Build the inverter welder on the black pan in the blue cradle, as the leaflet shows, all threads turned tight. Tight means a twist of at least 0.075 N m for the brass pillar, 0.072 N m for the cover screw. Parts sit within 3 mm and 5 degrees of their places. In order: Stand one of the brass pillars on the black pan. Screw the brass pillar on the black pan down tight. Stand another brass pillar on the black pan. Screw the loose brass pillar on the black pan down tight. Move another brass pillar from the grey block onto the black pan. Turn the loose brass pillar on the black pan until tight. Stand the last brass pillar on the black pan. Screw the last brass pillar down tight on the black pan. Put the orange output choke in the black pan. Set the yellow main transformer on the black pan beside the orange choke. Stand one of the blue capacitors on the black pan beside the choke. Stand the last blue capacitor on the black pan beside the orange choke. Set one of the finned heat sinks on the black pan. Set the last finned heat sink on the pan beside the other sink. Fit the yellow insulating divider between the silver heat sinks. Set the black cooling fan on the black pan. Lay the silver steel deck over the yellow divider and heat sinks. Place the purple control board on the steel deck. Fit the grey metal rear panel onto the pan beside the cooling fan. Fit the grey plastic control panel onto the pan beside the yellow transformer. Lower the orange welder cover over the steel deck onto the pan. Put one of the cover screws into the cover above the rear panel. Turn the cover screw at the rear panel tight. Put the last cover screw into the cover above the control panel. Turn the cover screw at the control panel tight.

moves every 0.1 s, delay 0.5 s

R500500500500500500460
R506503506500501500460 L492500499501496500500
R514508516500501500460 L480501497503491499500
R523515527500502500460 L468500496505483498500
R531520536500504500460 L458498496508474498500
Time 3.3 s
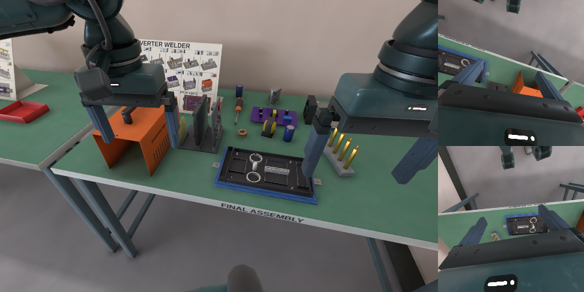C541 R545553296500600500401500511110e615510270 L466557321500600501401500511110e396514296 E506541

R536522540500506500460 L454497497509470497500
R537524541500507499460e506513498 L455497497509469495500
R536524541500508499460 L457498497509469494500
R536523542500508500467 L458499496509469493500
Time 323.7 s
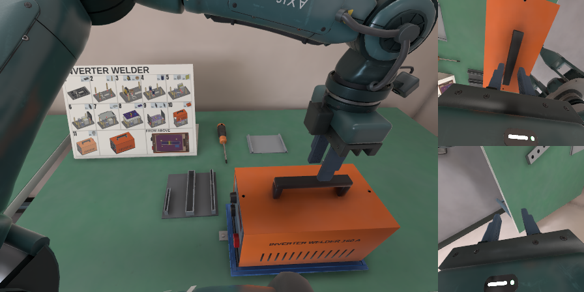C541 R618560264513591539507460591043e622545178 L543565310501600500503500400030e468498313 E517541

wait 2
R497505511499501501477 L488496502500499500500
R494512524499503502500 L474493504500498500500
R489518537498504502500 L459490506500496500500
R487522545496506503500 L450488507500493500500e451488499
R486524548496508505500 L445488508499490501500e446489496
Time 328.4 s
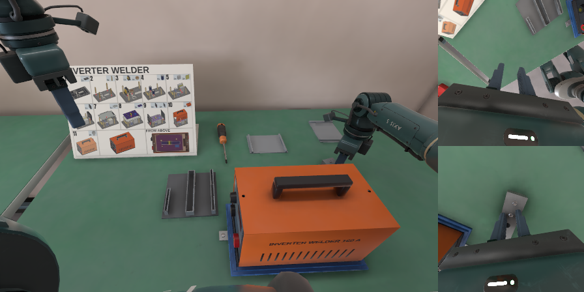C541 R593619360500600499567501574020e587551286 L434552329500600500567500426030e379524287 E517541

R499502499499500501500
hold
hold
R499496499
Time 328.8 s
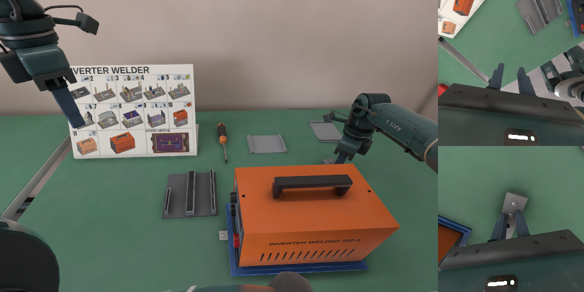C541 R594619360500600500567500574011e588551286 L434552329500600500567500426030e379524287 E517541

R499490499
R501487500
R500489500
R500493500
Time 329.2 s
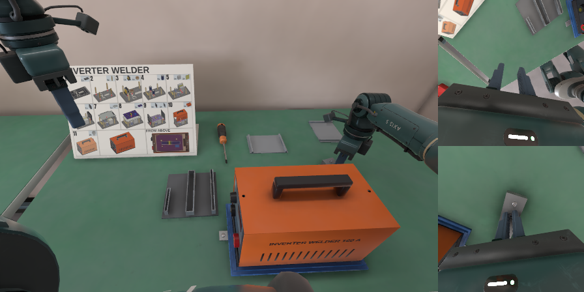C541 R594619360500600500567500574008e587551286 L435552329500600500567500426030e379524287 E517541

hold
hold
hold
R501490498500494500500
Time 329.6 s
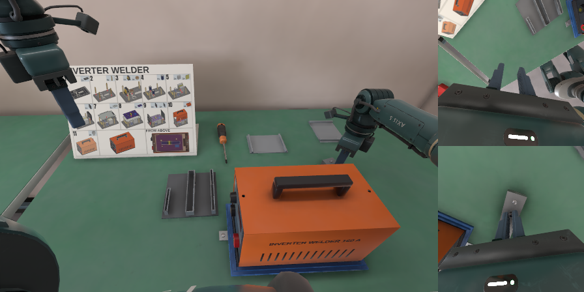C541 R594615360499600500567501574008e589549286 L434552329500600500567500426030e379524287 E517541

R501478494500486500500
R503466486500476500500
R503459478500469500500
R501456473500466501500
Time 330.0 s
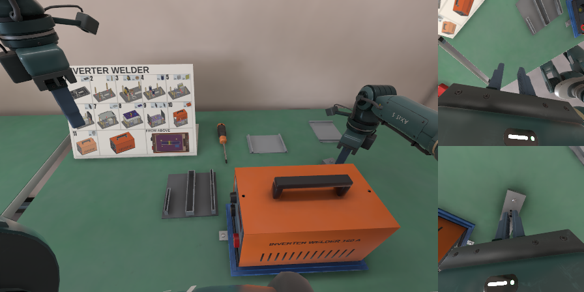C541 R594614360499600499567501574008e589549286 L434552329500600500567500426030e379524287 E517541

R498458469500465501500
R495462467500465500500
R493465465499465500500
R489470464499464500500
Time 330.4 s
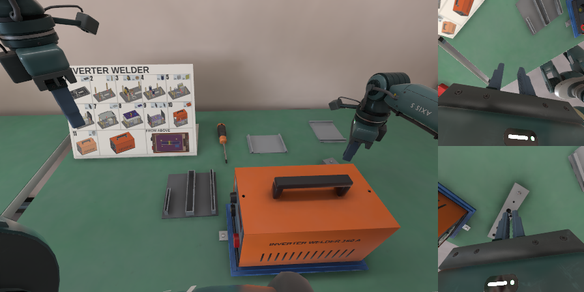C541 R594600354500600500539500592008e600541279 L434552329500600500567500426030e379524287 E517541

R485475464499464501500
R482481464499465501500
R479487463499465500500e513493480
R475494463500465500500
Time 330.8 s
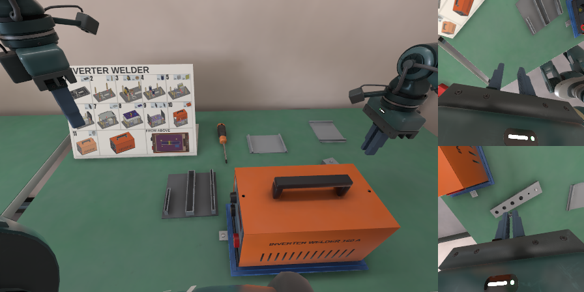C541 R592583340500600500487500599008e613533268 L434552329500600500567500426030e379524287 E517541

R474501464499467501500
R478507471499474501500
R484509480499482500500
R491507490499491500500
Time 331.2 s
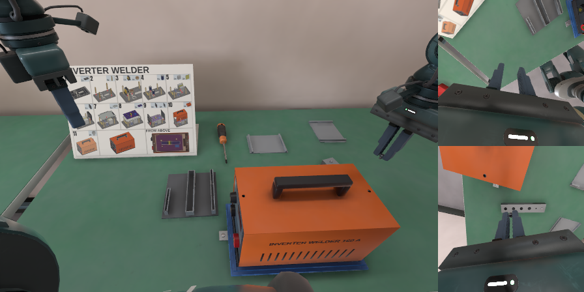C541 R585575324500600500438500579008e620530259 L434552329500600500567500426030e379524287 E517541

hold
hold
hold
R499506501
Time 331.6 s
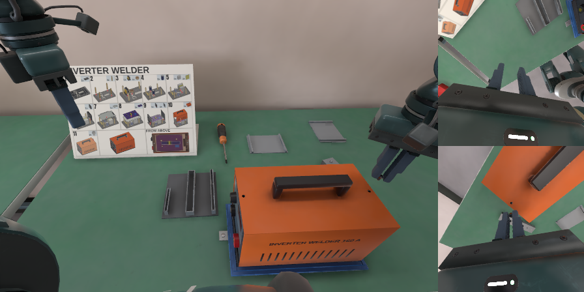C541 R575576311500600500413500549008e623531254 L434552329500600500567500426030e379524287 E517541

R498511501
R498510501
R499507501
R500504500
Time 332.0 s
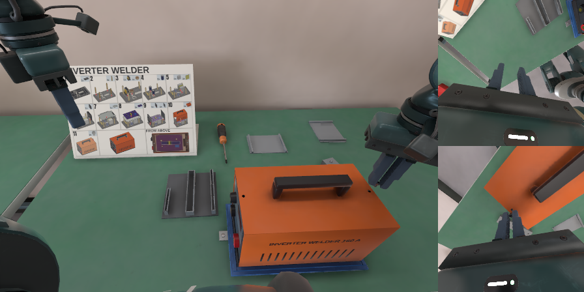C541 R574577311500600499412500547008e623532254 L434552329500600500567500426030e379524287 E517541

R500502500501502500500
R500501500501512500500
R500501500500523500500
R501502500500534500500
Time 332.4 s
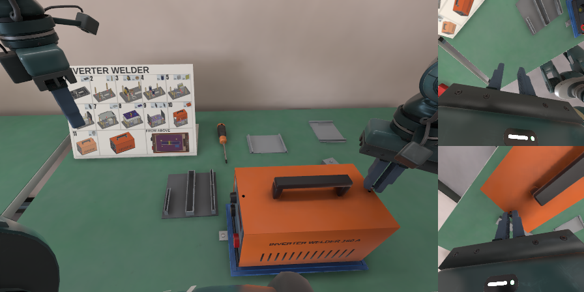C541 R574581311500600499412500547008e622533255 L434552329500600500567500426030e379524287 E517541

R501502500500543500500e500496499
R500503500500549500500
R500503500500553500500
R500504500500554500500
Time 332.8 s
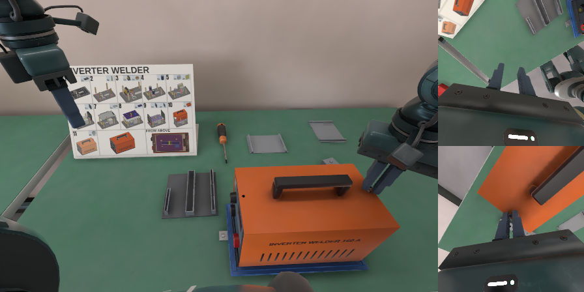C541 R574582311500600500421500562008e623534255 L434552329500600500567500426030e379524287 E517541

R501504500500554500500
R501503500499554500500e500495499
R500503500499555500500
R500503500500555499500
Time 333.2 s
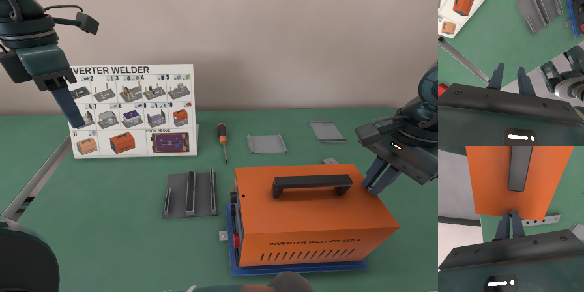C541 R574582311499600500481500598008e623532254 L435552329500600500567500426030e379524287 E517541

R500503500500554499500
R500503500500554500500
R500503500500554500500
R501503500500554500500e500496499
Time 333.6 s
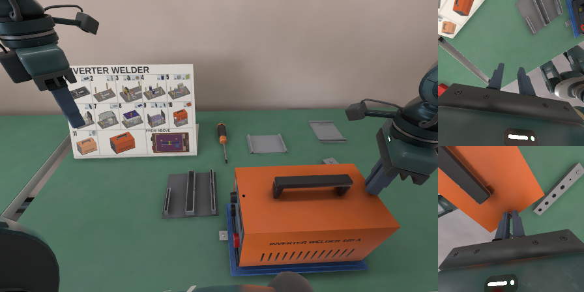C541 R574582311499600499550501586008e623531254 L435552329500600500567500426030e379524287 E517541

R501503500499555500500
R500503500499555500500
R500503500500554499500
R500503500500555499500
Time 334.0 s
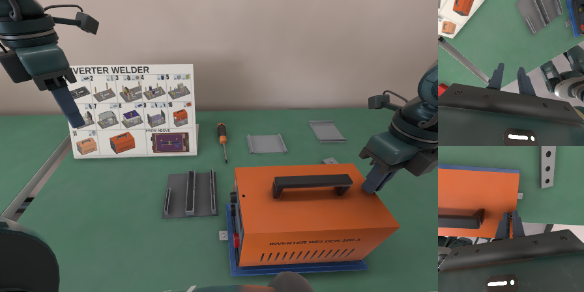C541 R574582311499600500599501512008e623530254 L435552329500600500567500426030e379524287 E517541

R501503500500554500500e500496499
R501503500500554500500
R500503500500554500500
R500503500499554500500
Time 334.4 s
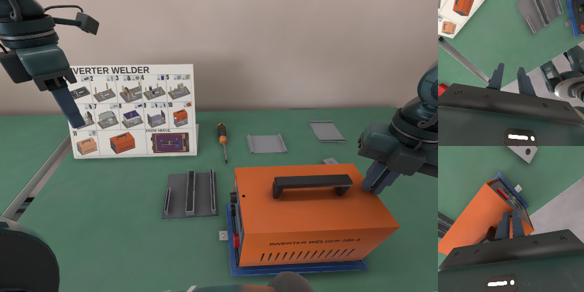C541 R574582311500600500576500435008e622529254 L435552329500600500567500426030e379524287 E517541

R500503500499551500500e499496500
R501503500500532500500
R501503499500511500500
hold
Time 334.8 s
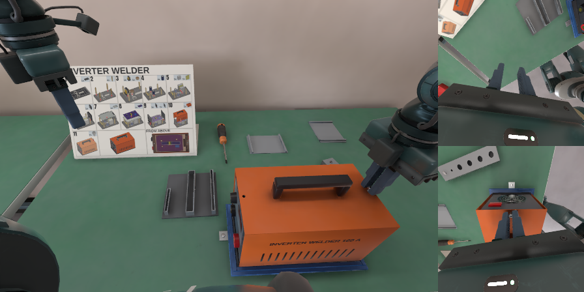C541 R574582311500600500505500400008e622528254 L435552329500600500567500426030e379524287 E517541

hold
R500501500
R500498500
R500495500
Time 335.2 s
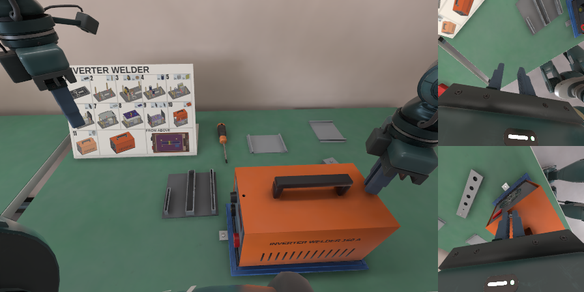C541 R574582311499600500457500410008e622526253 L435552329500600500567500426030e379524287 E517541

R500494500
R500496500500498500500
R501498500500496500500
R501499500500493500500
R500500500500490500500
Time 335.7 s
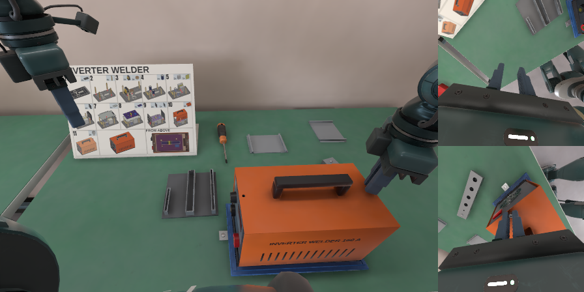C541 R574581311499600500457499410008e622525253 L434552329500600500567500426030e379524287 E517541

R500500500500486500500
R500500500500483500500
R500500500500479500500
R500500500500476500500
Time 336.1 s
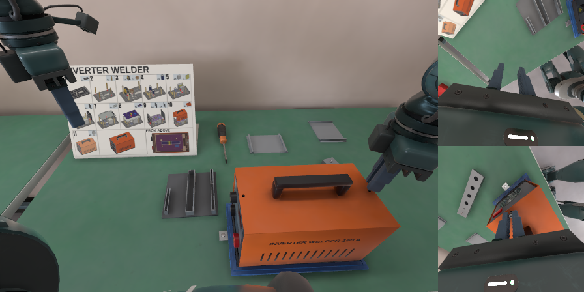C541 R574579311499600500461499408008e622525253 L434552329500600500567500426030e379524287 E517541

R500500500500473500500
R500500500500470500500
R500499499500467500500e500499500
R500499500500464500500
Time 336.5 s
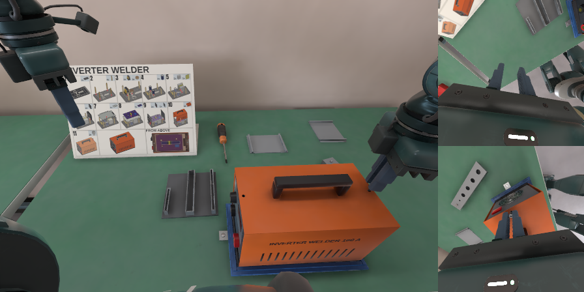C541 R574579311500600500483500401008e622526253 L434552329500600500567500426030e379524287 E517541

R500499500500462500500
R500499500500460500500
R500499500500457500500
R501500500500456500500
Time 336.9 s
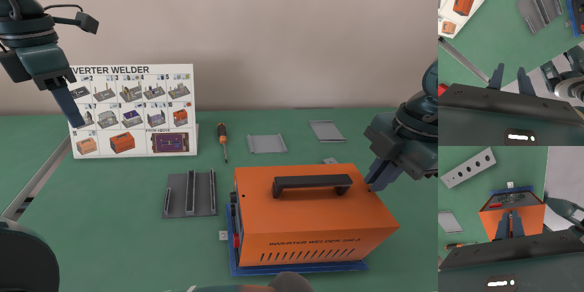C541 R574579311500600500526500404008e622527254 L434552329500600500567500426030e379524287 E517541

R501499500500455500500
R500499500500454500500e500501500
R500499500500452501500
R500499500500452501500
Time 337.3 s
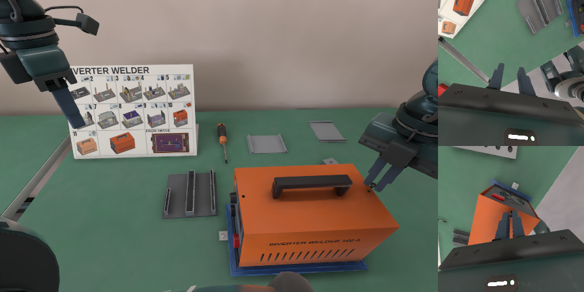C541 R574579311500600500570500429008e622528254 L434552329500600500567500426030e379524287 E517541

R500499500500452500500
R500499500500452500500e500500500
R500499500500453500500
R500499500500453500500
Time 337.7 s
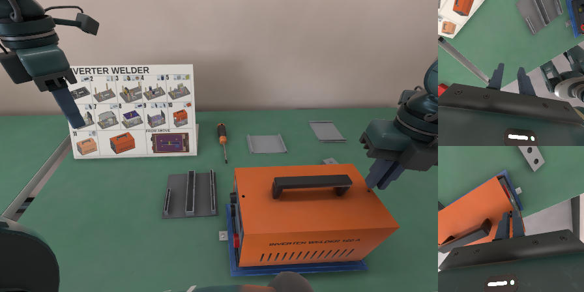C541 R574579311500600500600500498008e622529254 L434552329500600500567500426030e379524287 E517541

R500499499500454500500
R500499500500455500500
R500500500500457500500
R500499500500458500500e500500500
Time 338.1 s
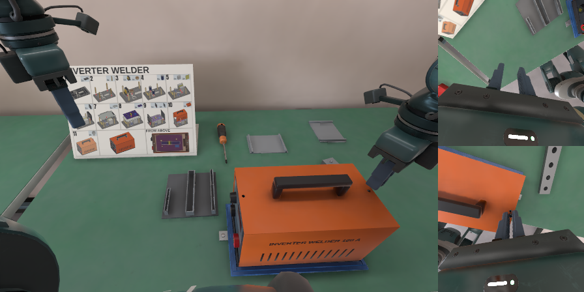C541 R574578311499600500581501558008e622530254 L434552329500600500567500426030e379524287 E517541

R500499500500460500500
R501499500500463500500
R501500500500466500500
R500500500500468500500
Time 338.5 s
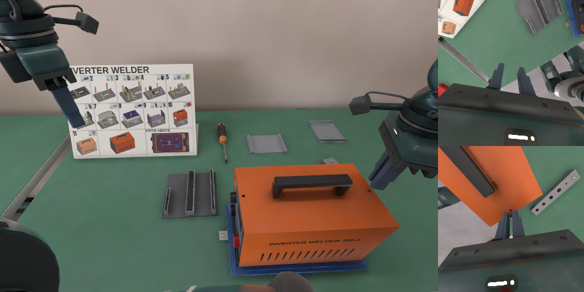C541 R574578311500600500518500598008e623532254 L434552329500600500567500426030e379524287 E517541

R500499500500471500500
R500499500500474500500
R500500500499478500500
R500500500499481500500e500497500
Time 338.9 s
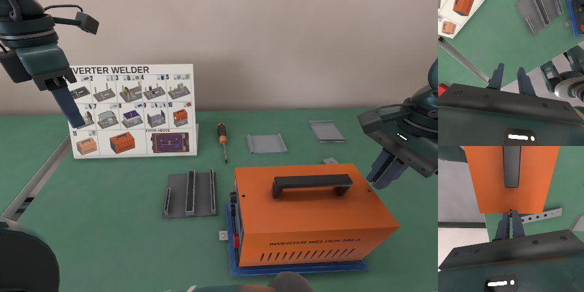C541 R574577311500600500460500592008e623532254 L434552329500600500567500426030e379524287 E517541

R500500500500485500500
R500499500501488500500
R500500500500492500500
R500500500500495500500
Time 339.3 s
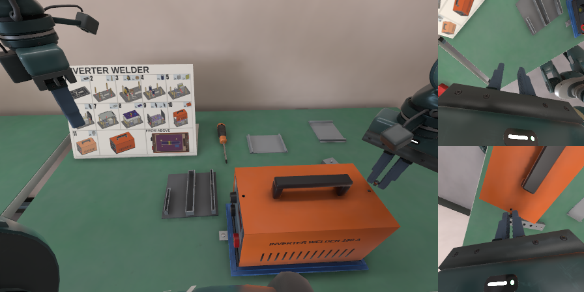C541 R574577311500600500426500567008e623533255 L434552329500600500567500426030e379524287 E517541

hold
hold
R499506499
R498511499499500500500
